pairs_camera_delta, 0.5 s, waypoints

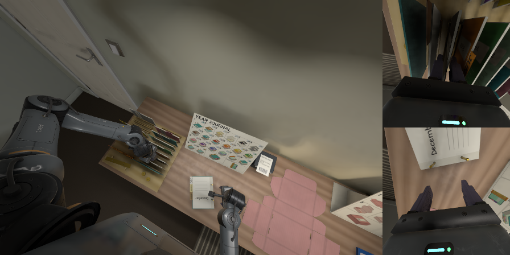R 177 381 798, -4 37 93, 0 -93 37, 71. L -232 176 864, 0 38 93, 45 -83 34, 20. Base. Head 29 68. Camera 982, 0 -37 -93

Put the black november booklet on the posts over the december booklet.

R: position x=+0 y=+0 z=+0 | L: position x=+0 y=+8 z=+21 rotation rx=+0.1 ry=+0.1 rz=-0.2 | base forward=+0 left=+0 turn_left=+0.0
